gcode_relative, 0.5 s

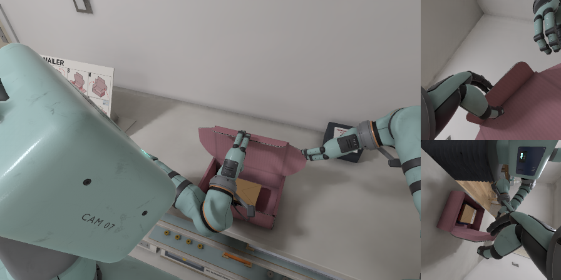R 564 -232 214, 50 50 -71, -71 70 0, 34, tips 13 16 105, 17 63 106, 3 63 105. L 518 -60 214, 96 1 -27, -27 0 -96, 39, tips 12 -16 104, 18 -68 104, 4 -67 105. Base. Camera 20 -184 691, 68 30 -67, 38 -92 -3

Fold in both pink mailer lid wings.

T1 G91 G1 X0.0 Y0.1 Z0.1
T2 G91 G1 X-20.0 Y35.8 Z34.6 A5.2 B26.4 C-14.8 S35.0
T2 M100 (index) 0.0 2.7 0.8
T2 M100 (middle) 0.0 1.5 -0.1
